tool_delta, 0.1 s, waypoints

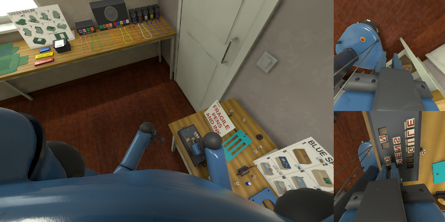R 162 753 187, -12 99 7, 91 8 41, 13. L -108 889 282, 0 100 0, 51 0 86, 20. Base. Camera 1586, 0 86 51, 100 0 0

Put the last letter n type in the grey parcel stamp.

R503498504492488500498 L500500499500500502500 B500500500
